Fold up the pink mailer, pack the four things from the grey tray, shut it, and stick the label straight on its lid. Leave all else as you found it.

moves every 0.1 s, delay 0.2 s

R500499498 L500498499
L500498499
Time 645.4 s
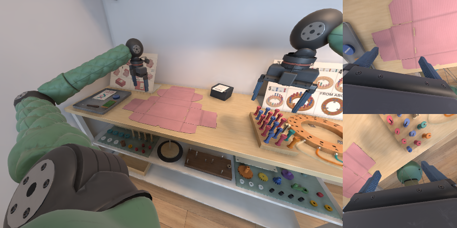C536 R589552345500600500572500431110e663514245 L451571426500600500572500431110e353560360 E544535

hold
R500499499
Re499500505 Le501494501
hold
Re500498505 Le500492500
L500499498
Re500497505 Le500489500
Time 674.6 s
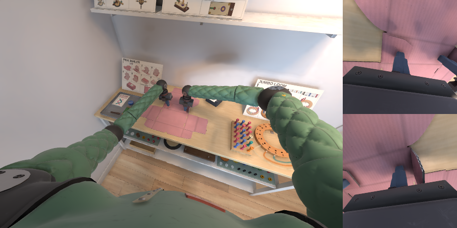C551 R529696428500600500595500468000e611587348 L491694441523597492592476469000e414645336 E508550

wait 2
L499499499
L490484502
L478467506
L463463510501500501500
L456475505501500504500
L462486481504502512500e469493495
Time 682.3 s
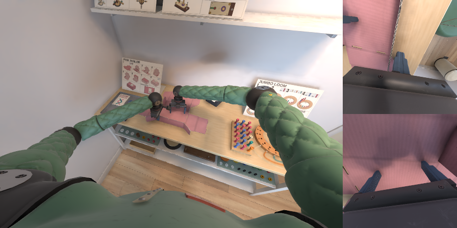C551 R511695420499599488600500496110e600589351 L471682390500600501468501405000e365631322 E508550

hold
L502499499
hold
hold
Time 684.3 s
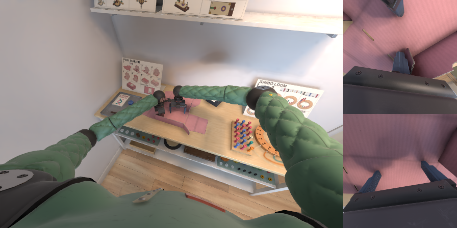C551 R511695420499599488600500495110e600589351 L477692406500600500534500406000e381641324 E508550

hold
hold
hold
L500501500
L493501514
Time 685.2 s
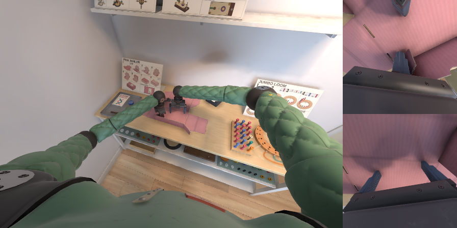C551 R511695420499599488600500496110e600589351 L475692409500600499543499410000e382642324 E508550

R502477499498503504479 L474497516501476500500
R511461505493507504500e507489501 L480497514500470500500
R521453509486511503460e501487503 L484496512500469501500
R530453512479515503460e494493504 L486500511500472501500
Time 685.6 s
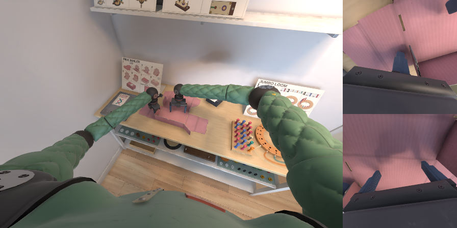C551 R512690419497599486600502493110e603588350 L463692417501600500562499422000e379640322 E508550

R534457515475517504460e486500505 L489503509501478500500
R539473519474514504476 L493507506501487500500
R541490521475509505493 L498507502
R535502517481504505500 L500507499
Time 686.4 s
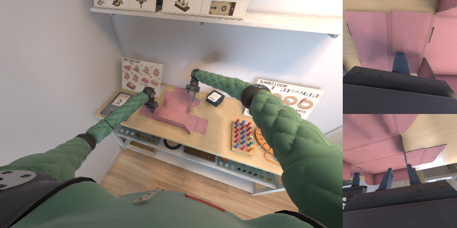C551 R537674432478577440594500466038e594588352 L456696421500600500587500450000e381644319 E508550

R510503500496499501500
hold
hold
hold
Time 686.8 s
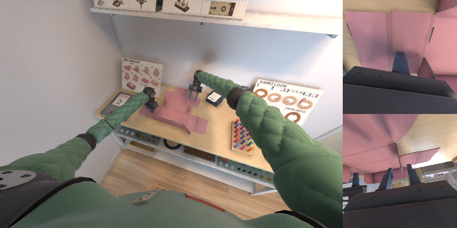C551 R542676436476570433594500466038e579592354 L456696422500600500587500450000e381644320 E508550

R498506488501500500497
R495514481501501500496
R496519477
R495517479500501500466e499512496
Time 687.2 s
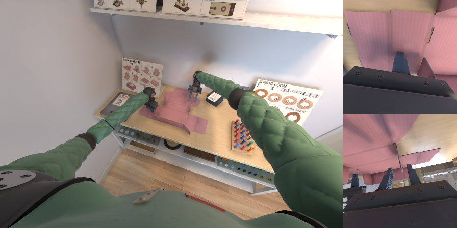C551 R542678434477571434594500467037e581593354 L456696422500600500587500450000e381644320 E508550

R497510486
hold
hold
R501499496501500500500
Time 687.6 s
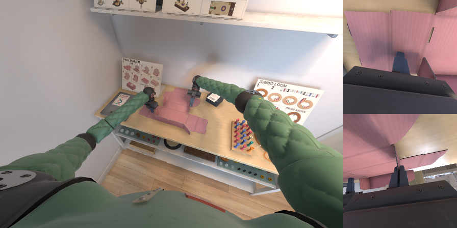C551 R539684428476571434594500465002e589595351 L456696422500600500587500450000e381644320 E508550

R500497494507500497500
R499495491514500494500
R498493487521500492500
R498493485523499491500e543481490
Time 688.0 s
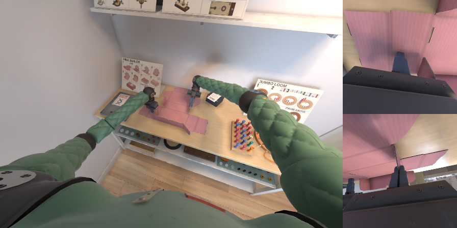C551 R539683427478576439594499465002e594595351 L456696422500600500587500450000e381644320 E508550

R496494484525499491500e538477492
R495495485525499491500
R495497484525499491500
R495498484524499490500
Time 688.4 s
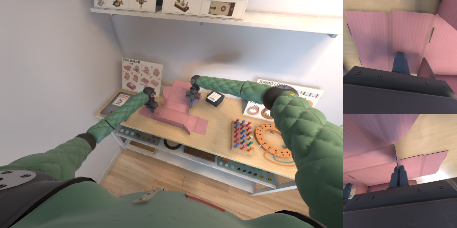C551 R537680422488594468593500464002e615585346 L456696422500600500587500450000e380644320 E508550

R495500483524499490500
R495501483524499491500
R495503483524499491500e504494499
R495505484523499491500e499498501
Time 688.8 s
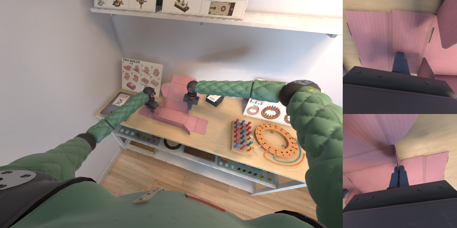C551 R535679416502600503593499464002e626576343 L456696423500600500587500450000e381644320 E508550

R495507484522499491500e495505502
R496508484523499491500e492512502 L500502499500499500500
R496510485522500491500e489518502 L494488503500492500500
R496511486522500491500e486521503 L485471509500485501500
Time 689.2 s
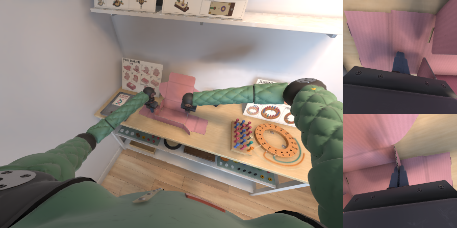C551 R533680411514591538594500465002e628574342 L456696423500600500587500450000e381644321 E508550

R497512488520500492500e484522503 L469470520501487501500
R497511490516500494500e485522502 L455484528501493502500
R498509493510500496500e489516501 L445495533501497503500
R499507496e493510501 L447499532501500503500
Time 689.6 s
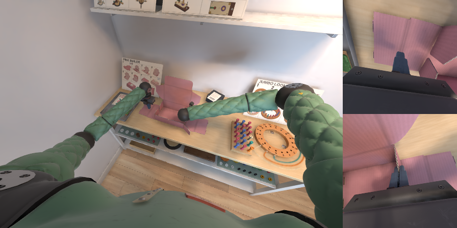C551 R532684406525572565594500465002e624580343 L447688428499600501593501464000e379642322 E508550

R501505498 L465499521501501503500
L487499507
L500499500
hold
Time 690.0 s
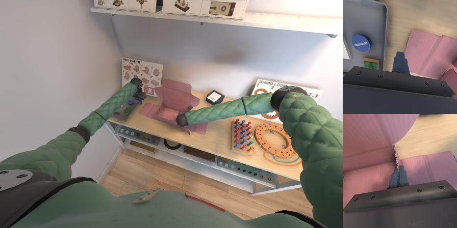C551 R532685405527566570593500464002e622584343 L430688439495600501593505465000e375635325 E508550

L502500499
L504511501
L506523502
L506523501500501500500
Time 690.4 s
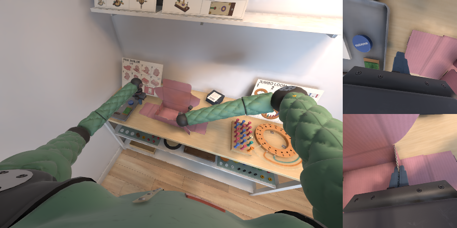C551 R531685405527566570594500465002e622584343 L429688439495600502593505465000e374635325 E508550

L503514500
L505505498501500500500
L508501496
L508499496
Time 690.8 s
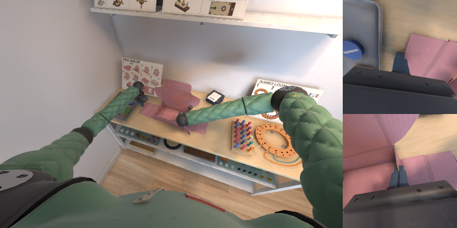C551 R531685405527566570593500465002e622584343 L431696440495600502593505464000e378637325 E508550

L507496496
L508490496
R500505499 L508483496501500498500
L511478496502501495500
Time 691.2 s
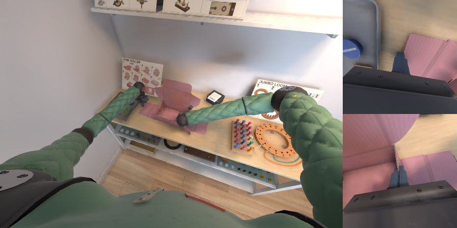C551 R532685405527566570593500464002e623584343 L432696439494600502593506465000e378638325 E508550

L514476495503501492500
L517476493503500488500
L520478492504499483513
L521485491503499480500
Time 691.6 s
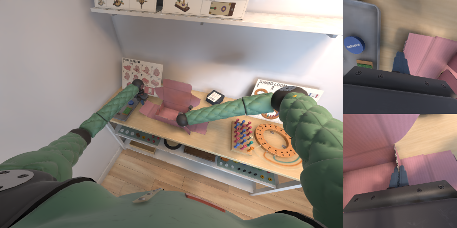C551 R532685405527566570593500464002e623584343 L435687439500600506593502464000e376637324 E508550

L521493491502499479533
L521500491501499479500
L518499493501498479522
L517499493501497480500
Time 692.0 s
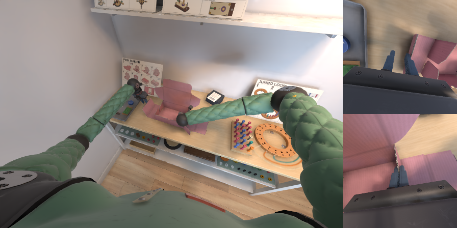C551 R532685405527566570593500464002e622584344 L442682436526596510591479465033e374641318 E508550

L518498492501496480514
L520497491500496480500
L522495490500496480507
L524494490500496480500
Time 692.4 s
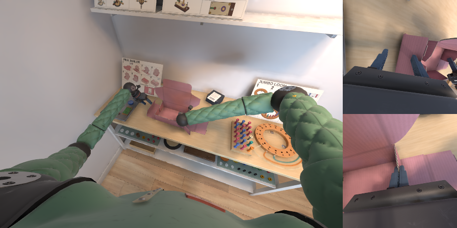C551 R532685405527566570593500464002e622584343 L449682434551585513583454469063e376648310 E508550

L526494489499496480500
L528493488498497483500
L530493487497498486500
L530492488
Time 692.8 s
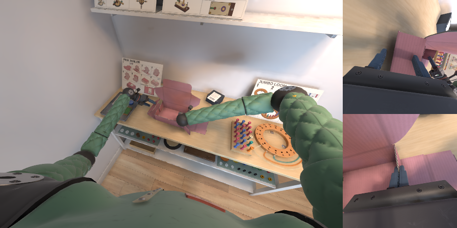C551 R532685405527566570593500464002e622584344 L459680430572567516569432474070e381656302 E508550

L527493489501500501496
L525493490503501508500
L523494490504500511493
L522495491505500513500
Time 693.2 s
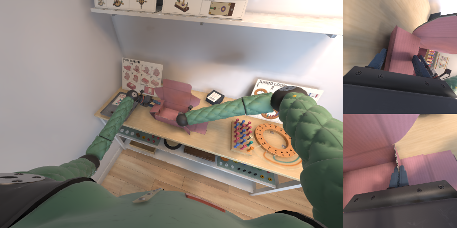C551 R531685406527566570593500464002e622584344 L470678426576563516565428475070e387661298 E508550

L520497491506500514500
L514499494506501516497
L508501496506501516493
L504503498507500517500
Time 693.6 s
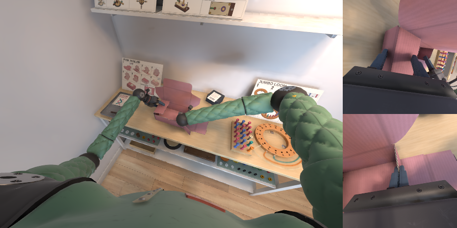C551 R532685406527567569593500463002e622584344 L477676423563575522577444471062e386660300 E508550

L503504499507500517496
L502505499507500517500
L501506499507500517495
L500509500507500517500
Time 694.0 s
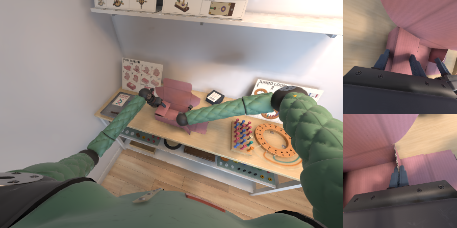C551 R531685406527567569593500464002e622584344 L478678422543585529588467466054e385657304 E508550

L500512500506501516497
L500516499505500514500
L500520500504500511486
L497518501502500507500
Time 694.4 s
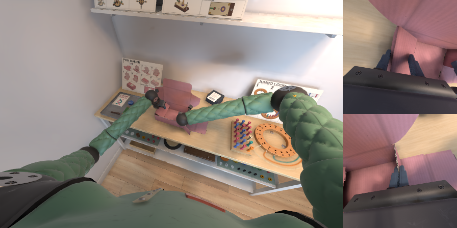C550 R531685406527567569593500464002e622584344 L478681423523590537593491464047e385655307 E508550

L497519500500501502490
L493517501499500500486
L493517501499500500481
L495514501
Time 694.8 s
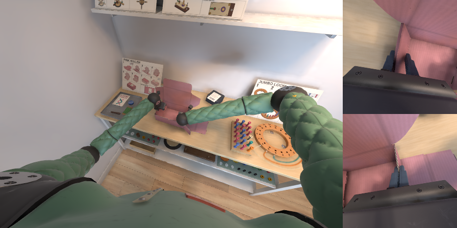C550 R532685406527567569593500464002e622584344 L476686424515590541593500464025e385655308 E508550

hold
L500515499498501500495
L500519499
L501523499
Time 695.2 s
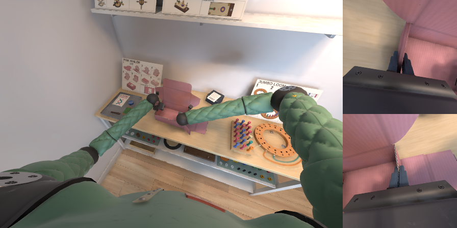C550 R531685406527567569593500464002e622584345 L474688425515590541594500465011e384655308 E508550

L501525498
L501525498
L501523498
L501522498
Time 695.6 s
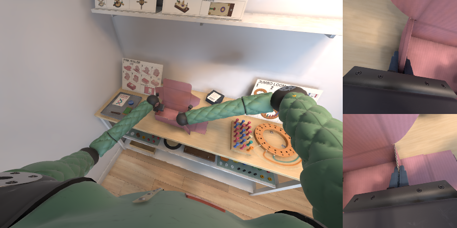C550 R531685407527567569593500464002e622584345 L474691425515590541593500464010e385656307 E508550

hold
hold
hold
R499505499499499500524
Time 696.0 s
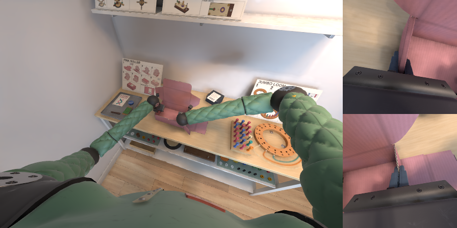C550 R531685407527567569593500464002e622584345 L474692426515590541594501465009e385656308 E508550

hold
hold
hold
R500497499
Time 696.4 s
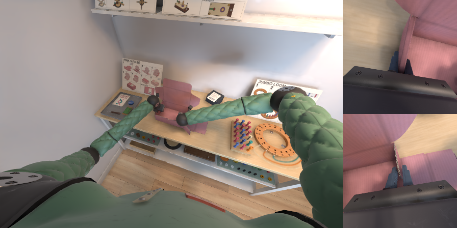C550 R531687406526568569594499465025e621584345 L474692425514591540594500465009e385656308 E508550

R498487489
R494475477500501501492e505491500
R489469466494501503500e507486500 L502519499
R484472460486501505482e509486499
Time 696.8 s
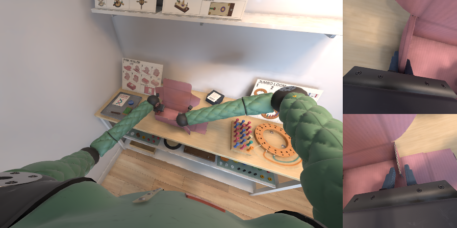C550 R530684403526568569594500465026e622584344 L474692425514591539594500465009e385656307 E508550

R481477457478500508500e511488497
R478482455472500511494e511491496
R480492461470500511500e508497496
R482503470471500511500e504504496
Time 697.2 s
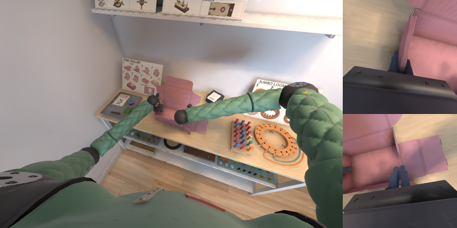C550 R524673387520583552593500464000e626578344 L474693425514591539594500465009e385656308 E508550

R484516479472500511500e500513496
R487525488475500510500e497519496
R492524498481500508500e495517498
R498515507488500505500e496511499
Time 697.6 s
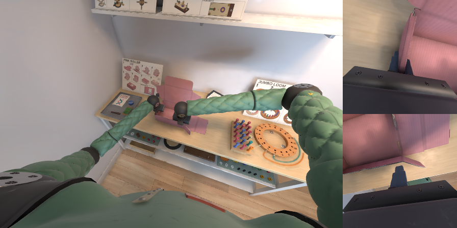C550 R516676376506599515593500464000e629579342 L474693425514591539594500465009e385656308 E508550

R503505512
R505501512
R504499508
R502498504
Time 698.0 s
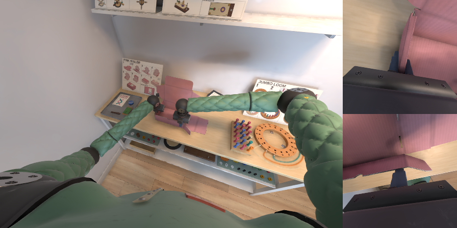C550 R516682379501600501593500464000e628584341 L474693425514591539594500465009e385656307 E508550

R501485498
R501468496
R510469509e508482500
R521484527e508486499
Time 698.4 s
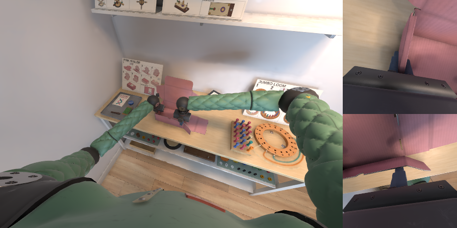C550 R517678380500600501593500464000e628583341 L474693425514591539594500465009e385656307 E508550

R528498539e505493499
R527501542e503497499
R522505539e498501501
R518510535e493506503
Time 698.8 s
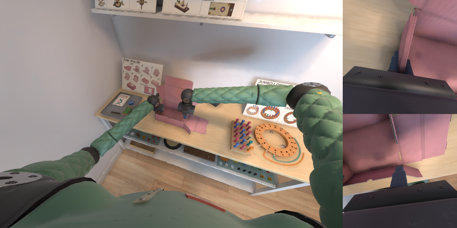C550 R525672391500600501593500464000e632576341 L474693425514591539594500465009e385656308 E508550

R509513519e492509503
R502513504e495508501
R497513493
R497512491
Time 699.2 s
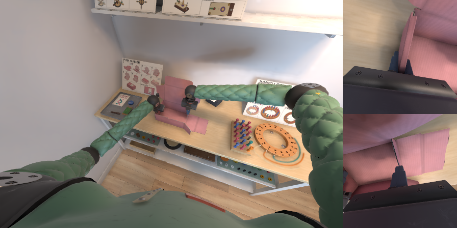C550 R530676402500600500593500464000e631577341 L474693424514591539594501465009e385656307 E508550

R498509493
R500506497
hold
hold
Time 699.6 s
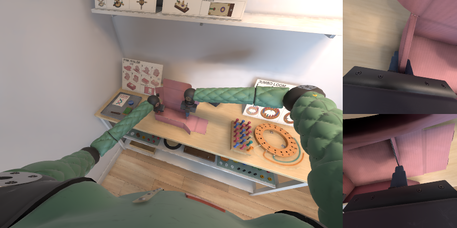C550 R529680401501600501594500465000e631580341 L474693425514591538594501465009e385656308 E508550

R498487490 L503512498
R494472479 L504507497502500498500
R488471461e509489497
R484486444e506496497
R483503437e502508496
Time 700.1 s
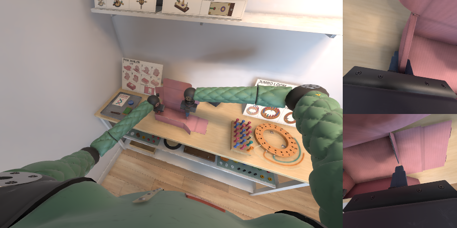C551 R528675396500600501593500464000e633578339 L474693424514591538594500465009e385656307 E508550

R485516441e499516496
R490533453 L502506498
R497545468
R509544486
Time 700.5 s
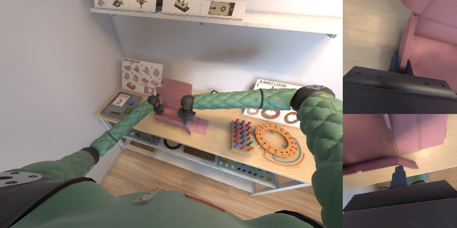C551 R522674373501600501593500464000e635579337 L474693423514591538593500464009e385656306 E508550

R521532503e506512491
R532518518e512500491
R534506528e512494493
R526500539e504494499
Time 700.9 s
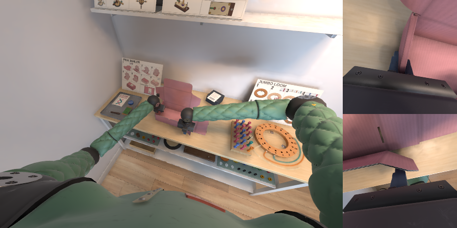C551 R525691366501600501593500465000e636588333 L474693423514591538593500464009e385656306 E508550

R510499545e490497509
R490498545e475502518
R474498539e465505523
R460498524e459508524
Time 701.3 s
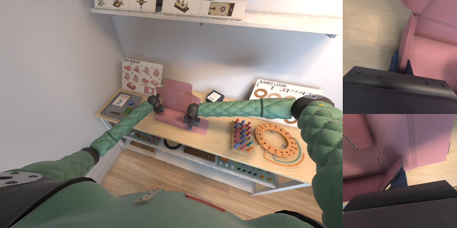C550 R534693381500600501593500464000e637585333 L474693423514591538593500464009e385656306 E508550

R455499508e461509521
R458499493
R469499485
R484499487
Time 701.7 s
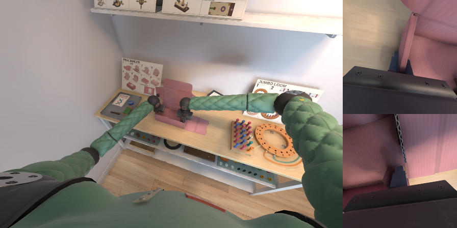C551 R520693392500600500593500464000e624587341 L474693423514591538593500464009e385656306 E508550

R495499494
hold
hold
hold
